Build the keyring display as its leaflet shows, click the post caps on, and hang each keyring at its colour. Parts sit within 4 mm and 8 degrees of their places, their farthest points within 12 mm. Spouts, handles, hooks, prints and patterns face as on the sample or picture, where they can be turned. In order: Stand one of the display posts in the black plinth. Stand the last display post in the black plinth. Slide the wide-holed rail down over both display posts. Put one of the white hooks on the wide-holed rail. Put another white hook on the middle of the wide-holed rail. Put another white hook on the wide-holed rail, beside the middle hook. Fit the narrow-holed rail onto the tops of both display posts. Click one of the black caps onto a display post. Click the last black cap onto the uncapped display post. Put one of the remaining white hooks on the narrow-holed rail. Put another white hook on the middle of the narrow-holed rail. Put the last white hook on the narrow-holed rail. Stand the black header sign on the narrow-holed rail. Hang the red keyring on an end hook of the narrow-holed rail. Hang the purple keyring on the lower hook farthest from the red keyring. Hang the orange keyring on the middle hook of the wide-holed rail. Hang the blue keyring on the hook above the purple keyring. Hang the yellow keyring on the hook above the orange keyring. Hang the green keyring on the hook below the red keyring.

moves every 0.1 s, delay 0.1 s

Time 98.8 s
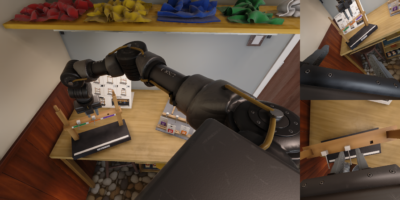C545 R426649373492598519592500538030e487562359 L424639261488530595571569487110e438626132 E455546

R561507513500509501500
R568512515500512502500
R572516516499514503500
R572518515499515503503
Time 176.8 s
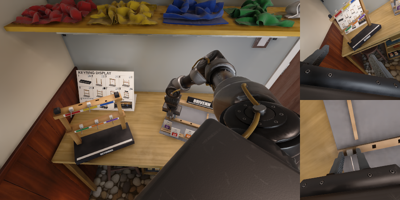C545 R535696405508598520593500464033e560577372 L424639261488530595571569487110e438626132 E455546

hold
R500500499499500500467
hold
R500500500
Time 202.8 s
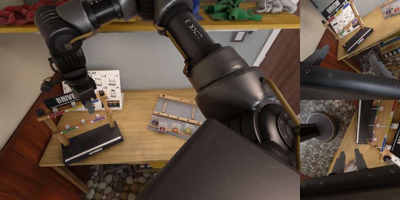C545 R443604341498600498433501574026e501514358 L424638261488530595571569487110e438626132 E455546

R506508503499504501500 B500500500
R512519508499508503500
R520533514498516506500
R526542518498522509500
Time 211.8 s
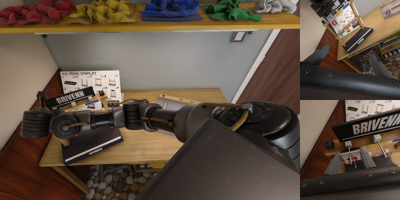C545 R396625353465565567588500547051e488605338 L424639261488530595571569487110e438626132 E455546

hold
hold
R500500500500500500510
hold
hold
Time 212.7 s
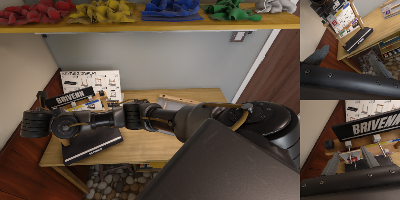C545 R396624352464565567588500547061e488605338 L424639261488530595571569487110e438626132 E455546

R518483482e503493510
R529491486e514497515
R542504495500500500500e529502522
R552517504
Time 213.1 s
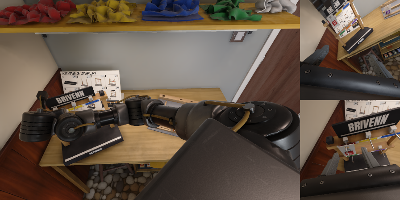C545 R405619346464564567588500547061e490603342 L424639261488530595571569487110e438626132 E455546

R557525510499502501500
R558530514499503501500
R556531517498504501500
R554532519498505500500
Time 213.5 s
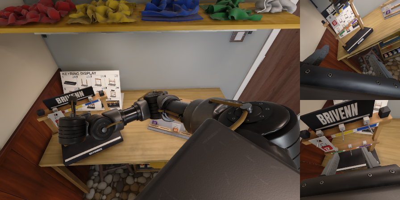C545 R425628350464564568589501545061e507606351 L424639261488530595571570487110e438626132 E455546

R552532521498507500500e549500516
R552533524497509500500e547499513
R551533527496511500500
R551533528495514500500
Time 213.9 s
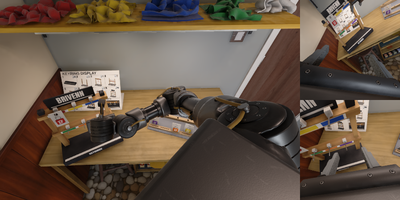C545 R445640359471567569593503536061e526606358 L424638261488530595571569487110e438626132 E455546

R550531529496516499500
R551531529495518499500
R551529528495520498500
R553528525495521498500e530509491
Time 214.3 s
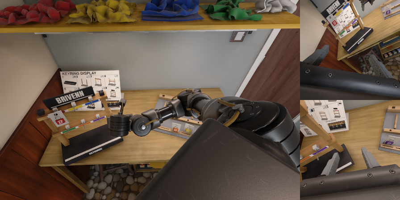C545 R465652370486571569599504515061e542609357 L424638261488530595571569487110e438626132 E455546

R553526523495521498500e527507491
R555526521495521498500
R556526520495520498500
R554528520496518499500
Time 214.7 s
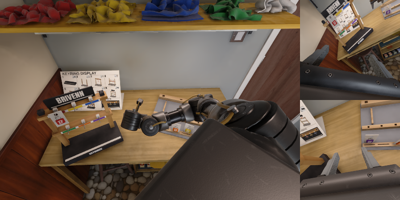C545 R485663379507576564599502487061e554613353 L424638261488530595571569487110e438626132 E455546

R550530521497516499500
R540529520498512499500
R527525517498508500500
R514518512499504500500
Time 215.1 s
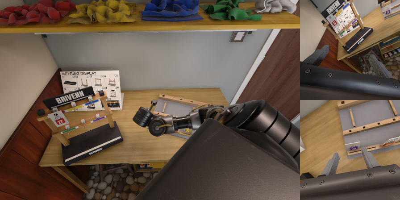C545 R503674387520579558595500468061e564619345 L424638261488530595571570487110e438626132 E455546

R505509506
hold
hold
hold
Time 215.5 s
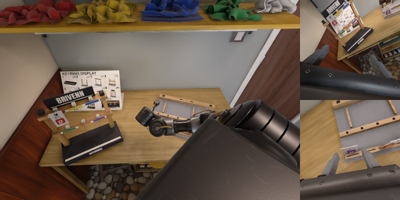C545 R506677389521579557594499466061e565623340 L424638261488530595571569487110e438626132 E455546

R501500490500503500500
R502499480501505499500
R498496478505501498500
R494495484508495497500
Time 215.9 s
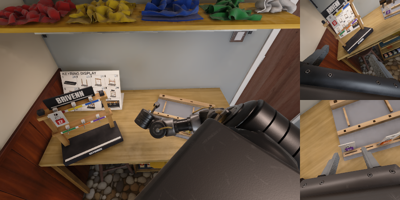C545 R506677384524578557593499463061e564621343 L424638261488530595571570487110e438626132 E455546

R494500494507492498500
R497506502505493499500
hold
R500503502501498500500
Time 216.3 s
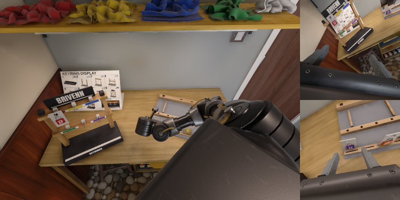C545 R504677382520572566596500471061e563614350 L424639261488530595571569487110e438626132 E455546

hold
hold
hold
R500497506498501501500
R501496511496503501500
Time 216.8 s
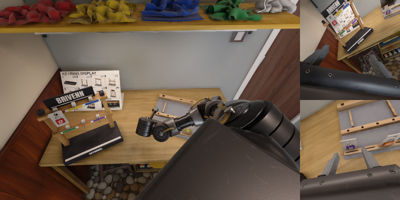C545 R504678383519572567596500472061e564613350 L424638261488530595571569487110e438626132 E455546

R503499515494504502500
R504504516493504502500
R506510517
R506515518498501501500
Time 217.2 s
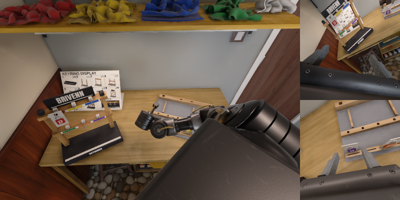C545 R505677388521577560595500468061e565621342 L424638261488530595571569487110e438626132 E455546

R506517516
R505516513500500500500e492515483
R503510507
hold
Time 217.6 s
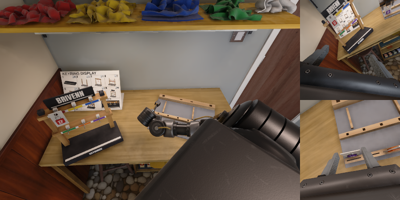C545 R507683394521579558594500467061e563628334 L424638261488530595571570487110e438626132 E455546

hold
R500500501500500500488
R500500501
R500500500
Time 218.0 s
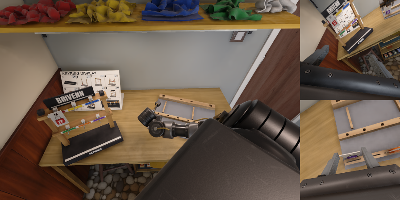C545 R507684395521579558594500467059e563629333 L424638261488530595571569487110e438626132 E455546

hold
hold
hold
R500490500
R499478500
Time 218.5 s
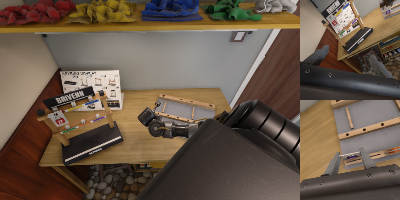C545 R507684394521579558594500467051e562629333 L424638261488530595571569487110e438626132 E455546

R495465498501499500500
R489461493501496501500
R476463486502491501500
R463471478503487501500
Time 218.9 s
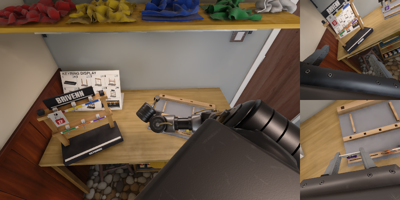C545 R505671393518578560595501470051e565622340 L424638261488530595571570487110e438626132 E455546

R455481474504484500500
R451490473505481500500e479484522
R451495474504480500500e477489516
R451497475503479500500e475495510
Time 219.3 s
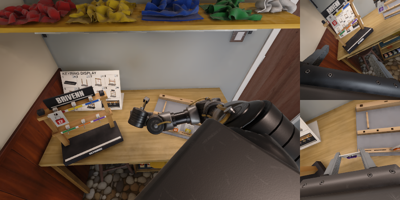C545 R488665383504574567600502491051e561615350 L424638261488530595571569487110e438626132 E455546

R450496476501479500500e476503502
R450493477500479499500
R449490476498479498500
R448488474497480498500
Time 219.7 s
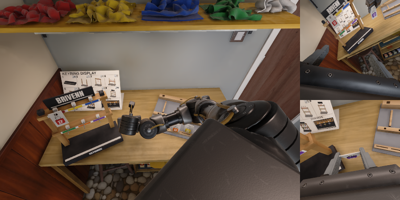C545 R469663374487573567598501519051e552614352 L424638261488530595571569487110e438626132 E455546

R447488472496481498500
R447487471496483498500
R449489473496487498500
R452490478497491499500
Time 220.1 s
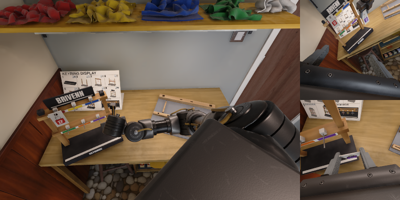C545 R449658363474577558591499542051e541624343 L424638261488530595571570487110e438626132 E455546

R462494490
R474498502
R486501509
R493501509
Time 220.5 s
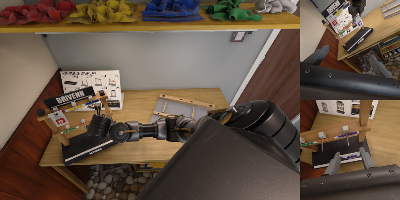C545 R436656361471579555588499547051e528628337 L424638261488530595571569487110e438626132 E455546

R498500506
hold
hold
hold
R498501505
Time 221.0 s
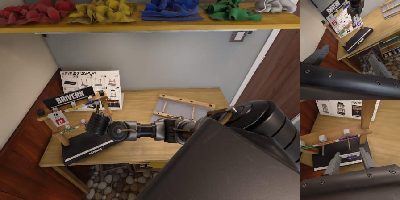C545 R434656362471578555588500547051e526628335 L424638261488530595571569487110e438626132 E455546

R496501509
R495502512
R494502511
R494502512
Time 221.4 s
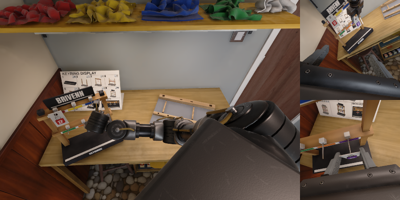C545 R433657365471579555588500547051e525629334 L424638261488530595571570487110e438626132 E455546

R494502512
R495503511
R496504510
R497503506
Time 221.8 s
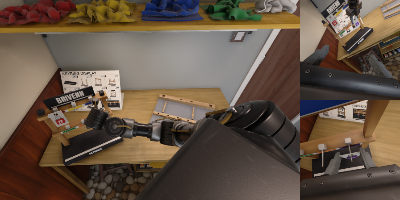C545 R431658370471579555588500547051e522629332 L424638261488530595571569487110e438626132 E455546

hold
hold
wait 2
R500500500500500500510
hold
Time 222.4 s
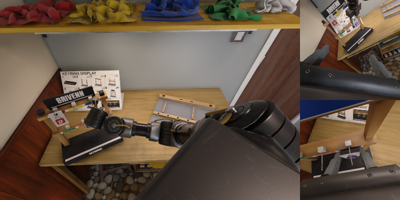C545 R430659371471578555588500547051e521629332 L424638261488530595571569487110e438626132 E455546

hold
hold
R502495497
R504487492
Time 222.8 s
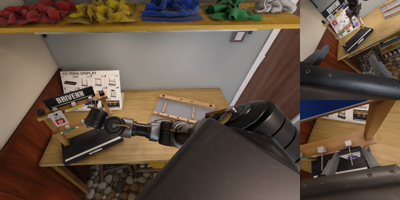C545 R430659371471578555588500547061e521629332 L424638261488530595571569487110e438626132 E455546

R509479487
R515474485
R526477487500501500500e519493516
R540484492500503500500
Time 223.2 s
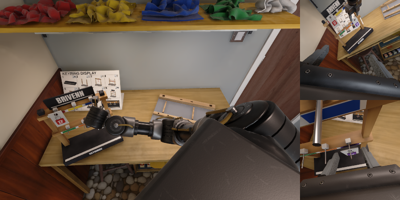C545 R433652367471578555588500547061e524628335 L424638261488530595571569487110e438626132 E455546

R552493498500505500500
R559500504500508500500
R561506507499510500500
R561509508499511500500
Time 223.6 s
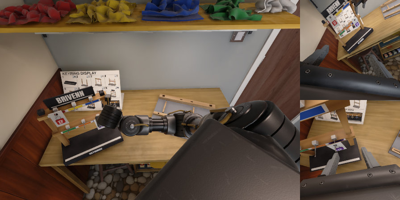C545 R451648365474578557591500542061e539625342 L424638261488530595571569487110e438626132 E455546

R560513508499513500500
R559515509500514500500
R559518509500515500500e544481508
R558519508499516500500e541480507
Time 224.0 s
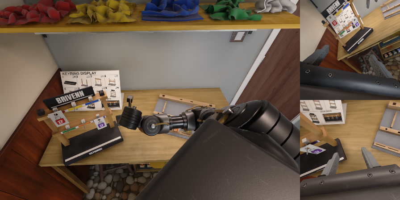C545 R474652369483579560596501526061e558621345 L424638261488530595571569487110e438626132 E455546

R559520506499518500500e538480505
R560520503499518499500
R560518501500518499500
R560517500500518499500
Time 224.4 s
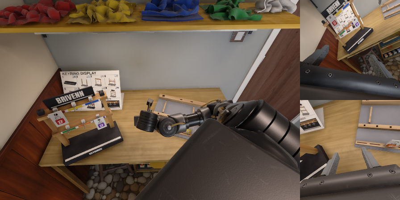C545 R496660371496579561600501504061e573613347 L424638261488530595571570487110e438626132 E455546

R560517500500517499500
R559518500499516499500
R557520502499513499500
R552522505500510500500
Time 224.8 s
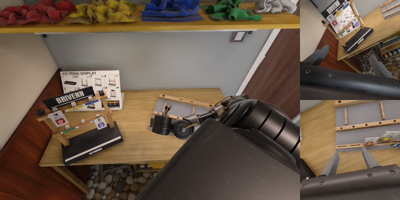C545 R519667372511579560598500482061e586606346 L424638261488530595571569487110e438626132 E455546

R542522508500506500500
R528520510
R515515508500501499500
R506508505
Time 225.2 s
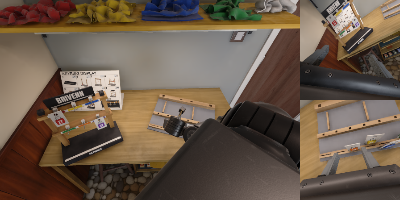C545 R536675374516580558596501472061e596609335 L424638261488530595571570487110e438626132 E455546

R501502503
hold
hold
R499508506500500501500
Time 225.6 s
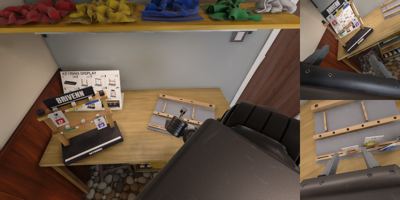C545 R538677375517579558596500472061e597611332 L424638261488530595571569487110e438626132 E455546

R501515511
R505521513e486548436
R507518513500500500500e484538446
R506513508e488522467
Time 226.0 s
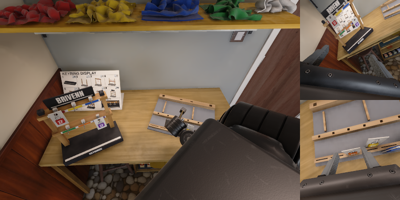C545 R538681379516580558596501472061e594622318 L424638261488530595571569487110e438626132 E455546

R503506505e496507490
Re500500499
R500501501500500500488
hold
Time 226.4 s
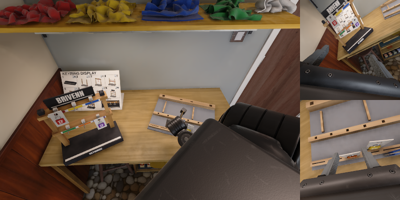C545 R539685381517580558596500472061e591628309 L424638261488530595571569487110e438626132 E455546

hold
hold
hold
hold
